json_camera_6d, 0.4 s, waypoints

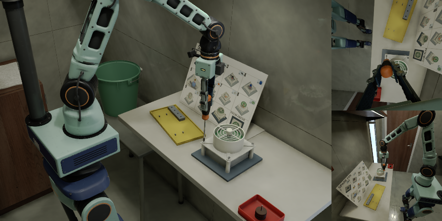R 149 -29 1353, 1 84 54, 52 -46 72, 31. Base. Camera 955, 0 -84 -54
{"arm": {"position": [0.149, -0.029, 1.353], "rotation": [-0.856, -0.273, 0.439, 0.517, -0.463, 0.720], "gripper": 0.031}, "base": [0.000, 0.000, 0.000]}

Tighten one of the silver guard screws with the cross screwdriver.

{"arm": {"position": [0.148, -0.034, 1.350], "rotation": [-0.573, -0.439, 0.693, 0.820, -0.316, 0.478], "gripper": 0.000}, "base": [0.000, 0.000, 0.000]}
